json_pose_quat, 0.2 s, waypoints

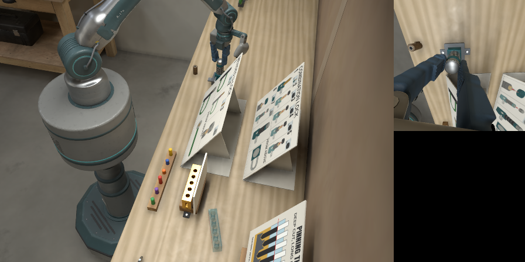R 616 -102 125, 1 0 -100, 32 -95 1, 29. Base. Camera -266 -1049 1200, 39 51 -77, 78 -62 -1
{"arm": {"position": [0.616, -0.102, 0.125], "rotation": [0.002, 0.987, 0.162, 0.005], "gripper": 0.029}, "base": [0.000, 0.000, 0.000]}

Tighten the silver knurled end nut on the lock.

{"arm": {"position": [0.615, -0.103, 0.124], "rotation": [-0.001, 0.987, 0.163, 0.003], "gripper": 0.040}, "base": [0.000, -0.001, 0.000]}
